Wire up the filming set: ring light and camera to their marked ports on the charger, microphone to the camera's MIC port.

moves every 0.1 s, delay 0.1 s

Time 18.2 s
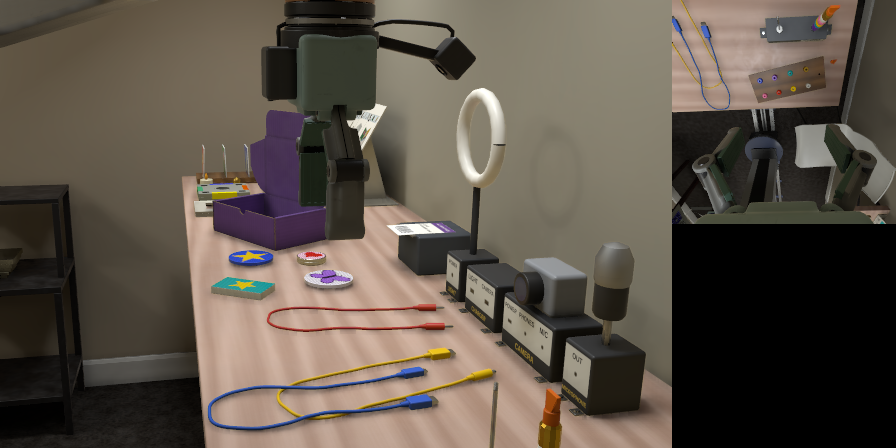C514 R501530381500600500522500403096e477481383

hold
B505500500
B518500500
B535500500
B547500500
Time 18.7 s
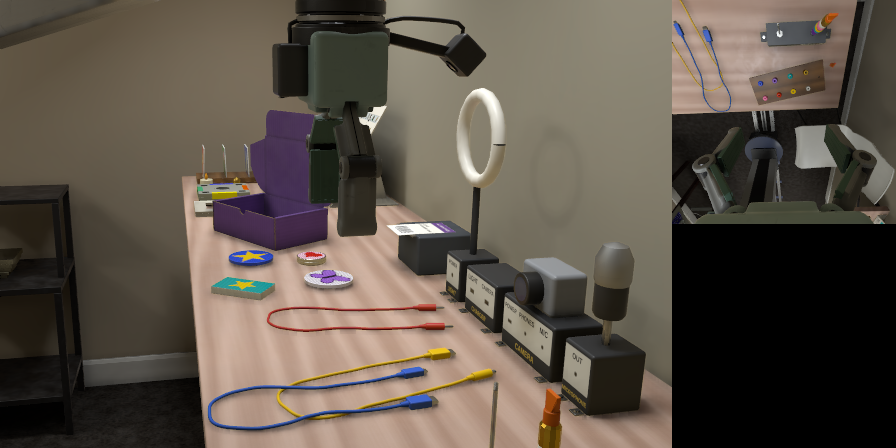C514 R507530382501600500522500403096e483481385

B551500500
B547500500
B535500500
B517500501
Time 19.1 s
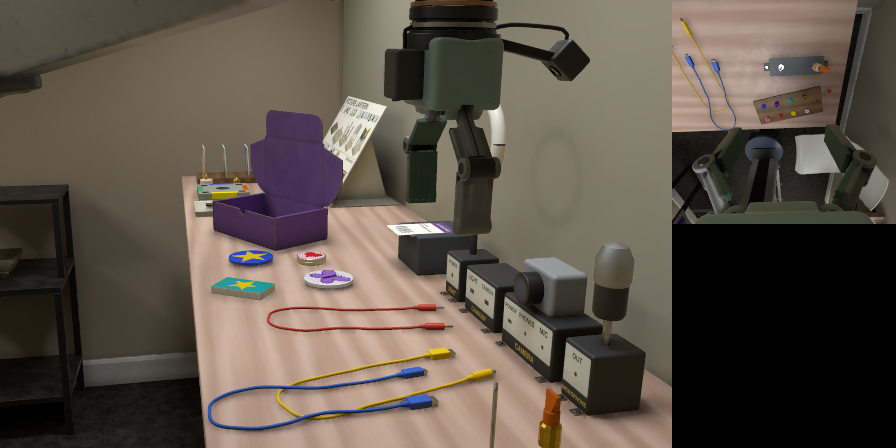C514 R528531387500600500522500403096e502481389

hold
hold
hold
hold
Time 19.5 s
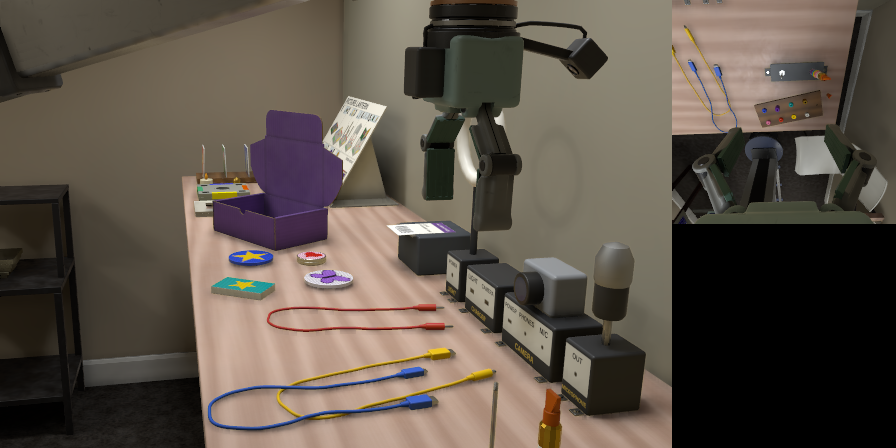C514 R527530387500600500523500403096e503481389

hold
R500504506500500500460
R500510513500499499460
R499520527501499498460
R498528538501498496460
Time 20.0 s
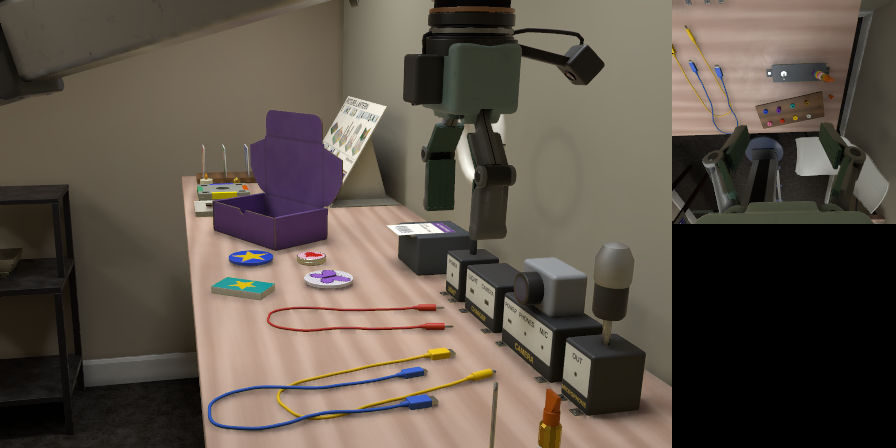C514 R527533391501600500523500403063e502483392

R498535548502497495460
R498539554502497495466
R498542556502496494500
R499542557502496494500
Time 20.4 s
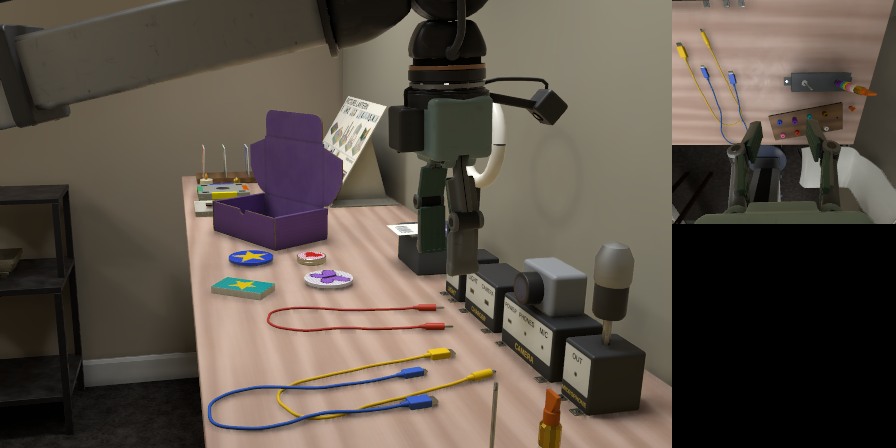C514 R526545407506600502526500404056e498494406

R498542557502496493500
R498541557502496493500
R498541557502496493500
R498541557502496494500
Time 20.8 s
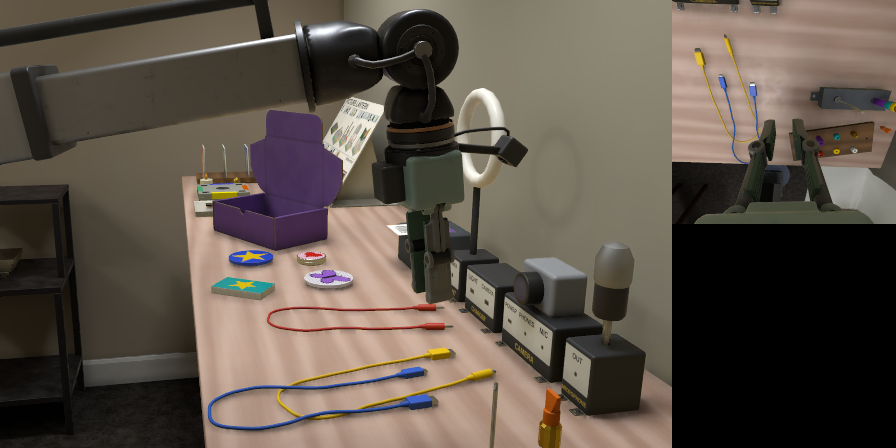C514 R526559425514599504531500405022e494506421

R498542557502496494500
R498543557503496494500
R498544556502497494500
R498543554502497495500
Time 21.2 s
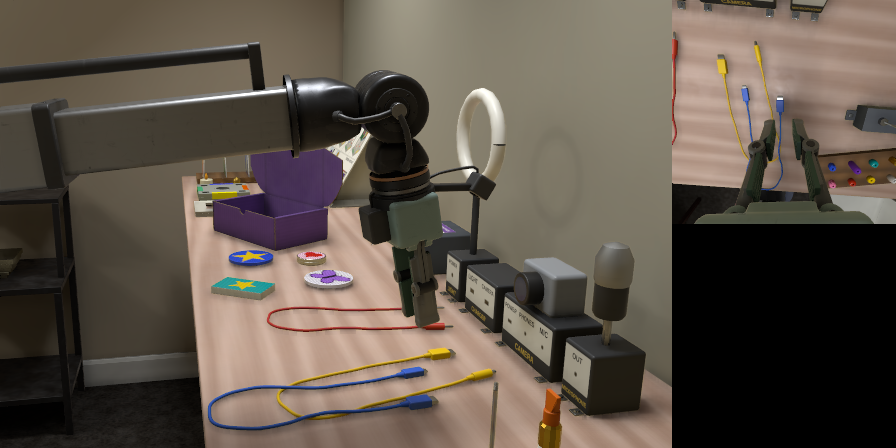C514 R525572444520598507535500406022e490519435

R498542549502497496500
R498538542502498497500
R498531531501499498500
R499522522
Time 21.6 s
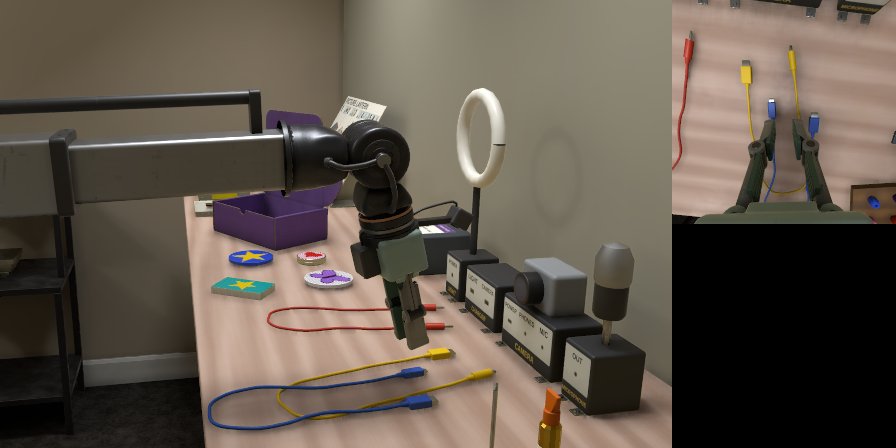C514 R525585458524597509537500407022e487531447

R499514512
R500508506
hold
hold
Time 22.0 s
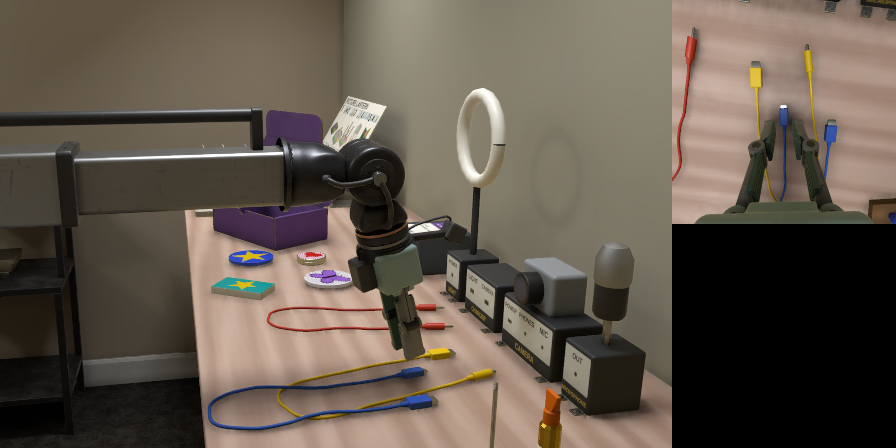C514 R525589461524597509537500407022e487534450

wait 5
R501505500
R502511500
R503518501
R503521501
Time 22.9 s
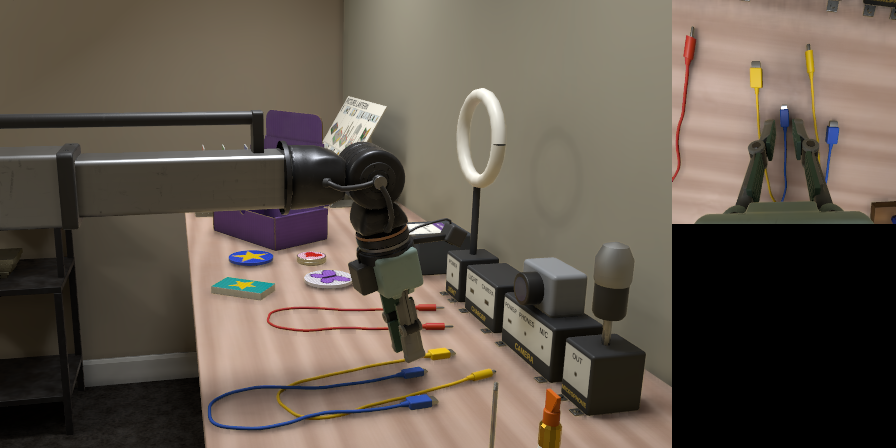C514 R525592462524597509537500407022e487537450

R502517501
R502511500
R501505500
hold
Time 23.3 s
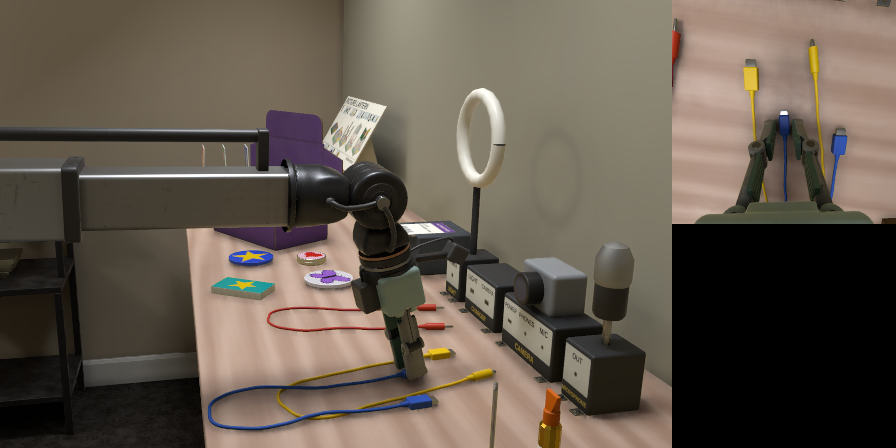C514 R526596462524597509537500407022e488541450

R500501500
R500501500500501500478
hold
hold
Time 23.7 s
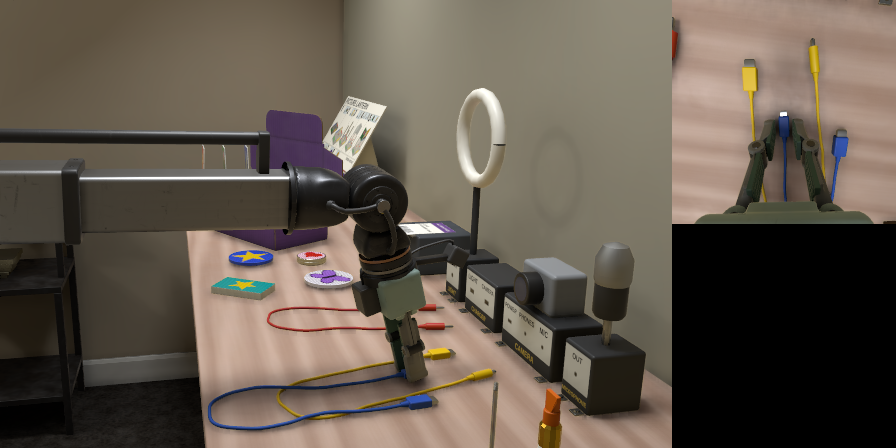C514 R526597462524597509537500407016e488541450

hold
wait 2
R502495502
R506489505
R515480513500502500500
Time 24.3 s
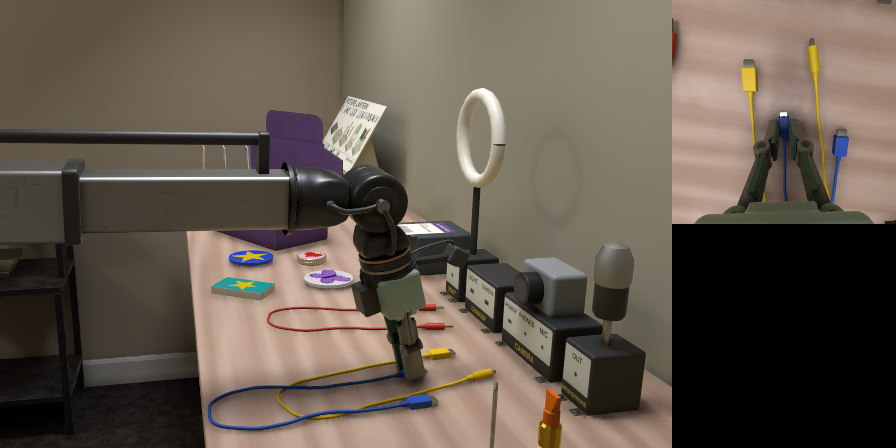C514 R526595462524597509536500407013e489540451

R525474522500504500500
R536476531500506500500
R543482537500508500500
R547490540500508500500
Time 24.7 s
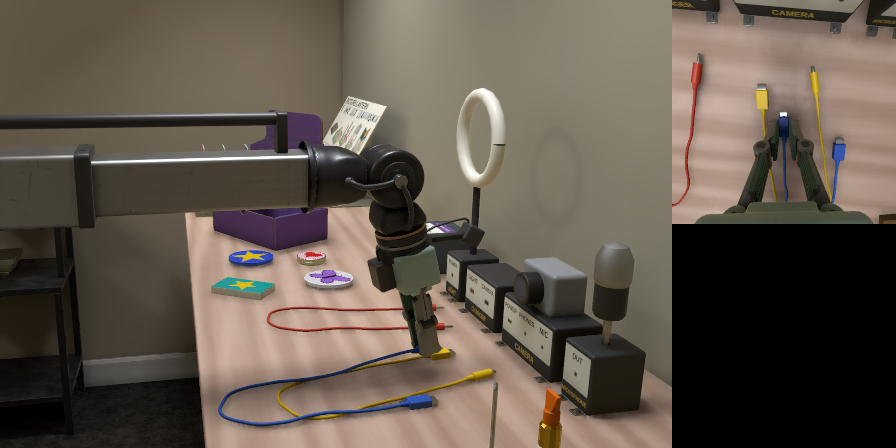C514 R534589469524597508532500405013e498534459

R548495540500508500500
R544499534500506499500
R537501524500505499500
R526502514
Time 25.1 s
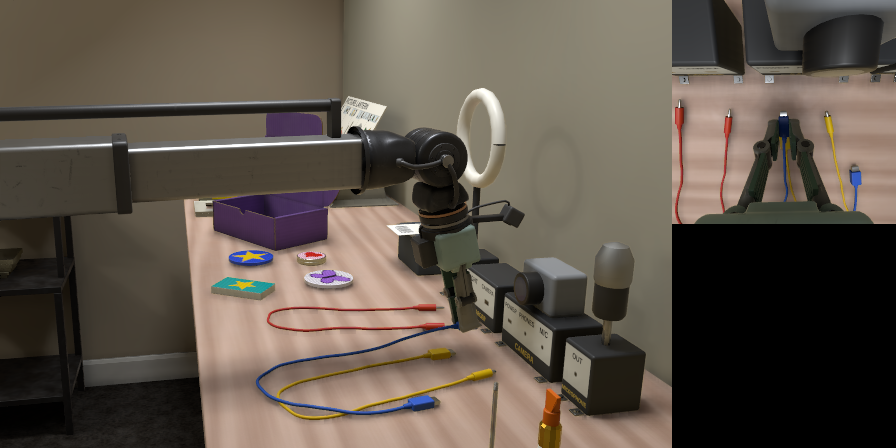C514 R549587481525597506524500403013e513533471

R515502507
hold
R503501501
hold
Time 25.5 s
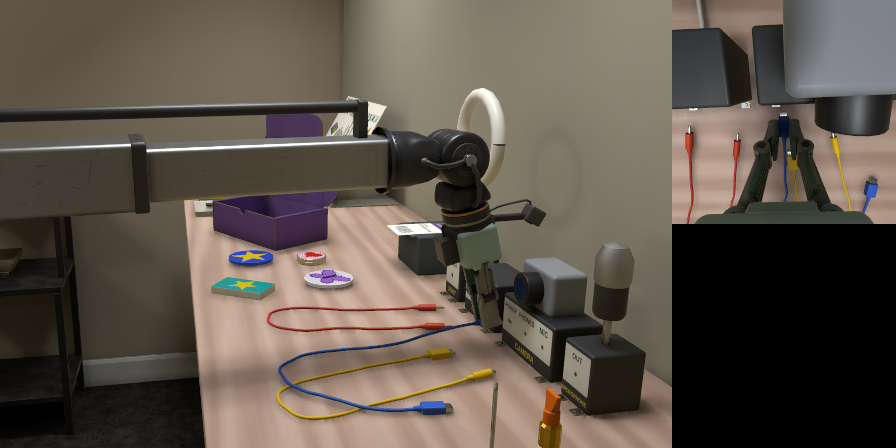C514 R554588484525597506522500403013e516533473

hold
hold
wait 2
R502500500
R505500501
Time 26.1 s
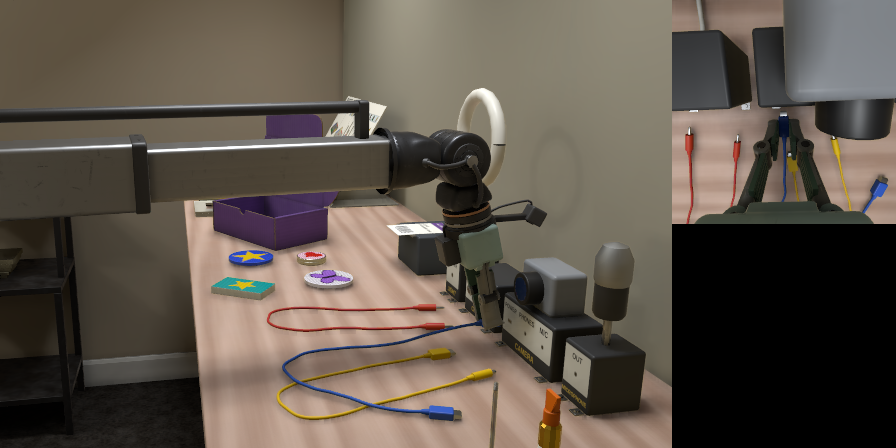C514 R555588484526597506523500403013e517533473

R507500502
R508500502
R509500502
R511500502501500499500
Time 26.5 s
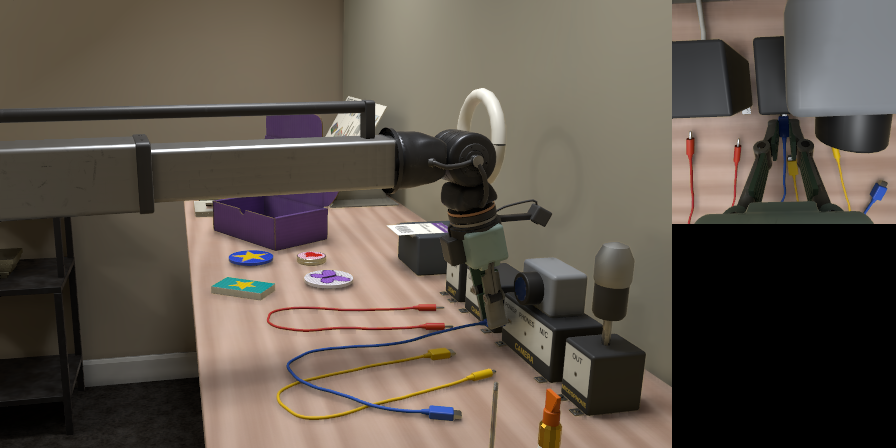C514 R557588484525597506523500403013e519533473

R513500503
R516500504501500497500
hold
hold
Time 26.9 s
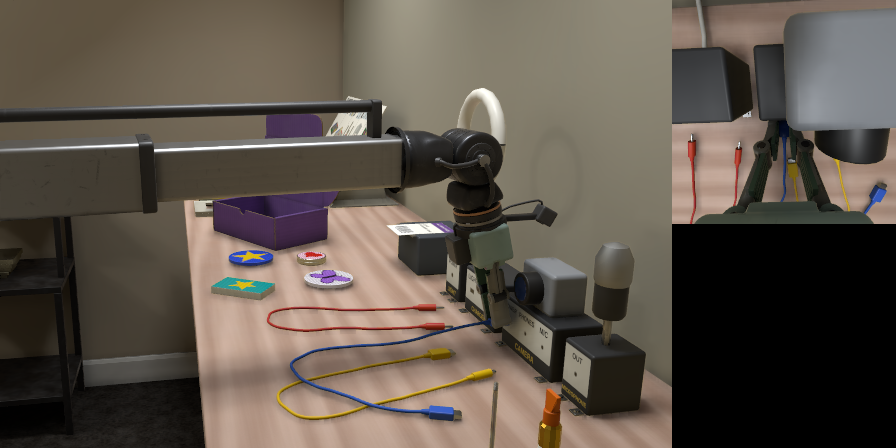C514 R559588485525597506523500403013e521533474

R505500501500500498500
R499500500500500499500
R498500499
hold
